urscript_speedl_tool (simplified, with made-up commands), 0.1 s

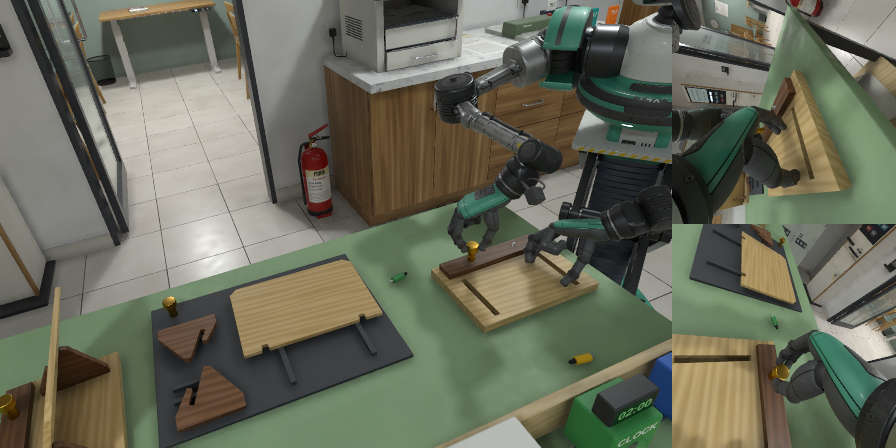R 238 590 777, 0 100 -1, -98 1 20, 20, tips 15 29 124, 24 64 125, 7 64 125, -10 43 56, -22 42 51. L 384 630 736, -52 81 -26, 53 6 -85, 68, tips 13 -7 124, 22 -90 125, 7 -89 125, -10 -40 65, -21 -39 59. Base. Camera 665, -4 55 83, 100 8 0

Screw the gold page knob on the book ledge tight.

right: speedl(in_tool([0.002, -0.003, 0.003, -0.03, 0.02, 0.22]), a=5)
right: rq_move(200)
right: set_thumb([0.000, -0.022, 0.001])
right: set_index([0.000, 0.014, -0.001])
right: set_middle([0.000, 0.014, 0.002])
right: set_ring([0.000, 0.000, 0.000])
right: set_little([0.000, 0.000, 0.000])
left: speedl(in_tool([0.000, 0.000, 0.000, 0.00, 0.00, 0.00]), a=5)
left: rq_move(74)
left: set_thumb([0.000, 0.000, 0.000])
left: set_index([0.000, 0.000, 0.000])
left: set_middle([0.000, 0.000, 0.000])
left: set_ring([0.000, 0.000, 0.000])
left: set_little([0.000, 0.000, 0.000])
set_base([0.000, 0.000, 0.00])
